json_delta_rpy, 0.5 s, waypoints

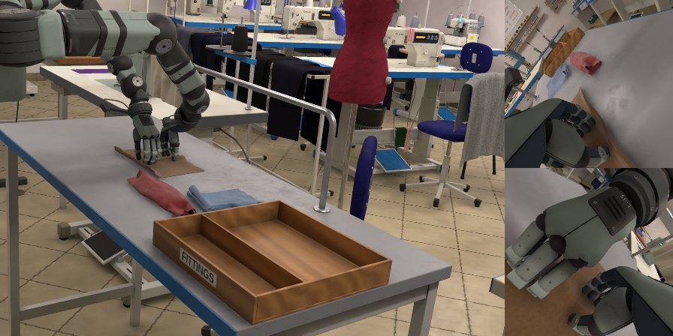R 551 12 833, 1 0 -100, -1 100 0, 33, tips 13 17 105, 18 61 105, 3 62 105, -11 60 102. L 466 7 833, -1 0 -100, 0 100 0, 33, tips 12 -16 105, 18 -62 105, 3 -62 105, -11 -62 102. Base. Camera -321 -1483 1354, 59 75 -30, 80 -59 9

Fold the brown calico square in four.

{"right": {"position": {"x": -0.3, "y": -0.1, "z": -4.5}, "rotation": {"roll": -0.3, "pitch": 0.5, "yaw": 0.0}, "grip": 0.15, "thumb": {"thumb_x": 0.7, "thumb_y": 13.5, "thumb_z": -2.4}, "index": {"index_x": -1.0, "index_y": -8.0, "index_z": -1.0}, "middle": {"middle_x": 0.0, "middle_y": -5.3, "middle_z": -1.1}, "ring": {"ring_x": 0.0, "ring_y": -6.1, "ring_z": 0.0}}, "left": {"position": {"x": -0.4, "y": 2.8, "z": -4.0}, "rotation": {"roll": 0.2, "pitch": 0.1, "yaw": 0.1}, "grip": 0.11, "thumb": {"thumb_x": 1.5, "thumb_y": -17.3, "thumb_z": -3.8}, "index": {"index_x": -0.9, "index_y": 9.4, "index_z": -2.1}, "middle": {"middle_x": 0.2, "middle_y": 4.9, "middle_z": -1.5}, "ring": {"ring_x": 0.0, "ring_y": 6.8, "ring_z": 0.0}}, "base": {"forward": 0.0, "left": -0.3, "turn_left": 0.0}}
